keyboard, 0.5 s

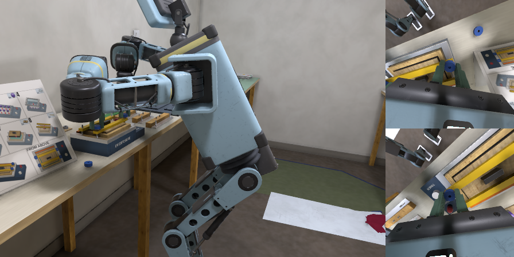R -261 341 1257, -1 100 0, -69 0 -73, 24. L -323 339 1075, -1 100 0, -78 0 -63, 24. Base. Camera 1250, 2 29 96, 100 -6 0

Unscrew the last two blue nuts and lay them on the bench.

R> q62 x6 L> a1 i1 q61 x6
